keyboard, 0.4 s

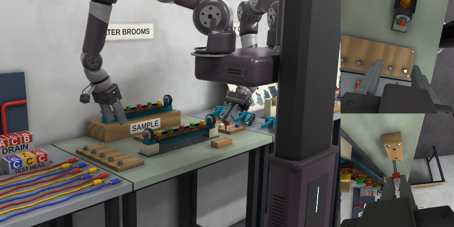R 224 395 1588, -54 68 -50, 70 5 -71, 13. L -183 339 1367, 30 93 23, 69 -5 -72, 60. Base. Camera 1298, 0 23 97, 100 0 0

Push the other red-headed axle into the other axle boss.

R> d12 r14 w17 i18 q23 j16 x13
